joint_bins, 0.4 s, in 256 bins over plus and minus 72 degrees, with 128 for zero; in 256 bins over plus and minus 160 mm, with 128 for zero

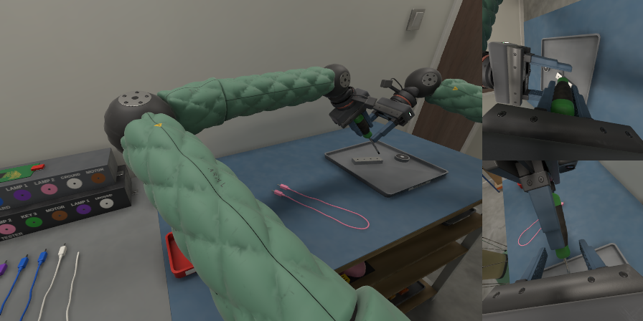R joints 82 44 -65 105 -65 73 -37, 744 -58 177, -9 70 -71, 99 12 0, 62. L joints 110 39 -97 108 119 -50 -110, 739 -35 199, 8 -66 -75, -9 74 -67, 29. Torso joints 456. Base. Camera 114 408 487, 86 -6 -51, -10 -99 -4

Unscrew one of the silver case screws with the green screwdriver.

128 127 128 128 128 128 129 145 128 129 128 128 128 128 128 24 128 126 142 136
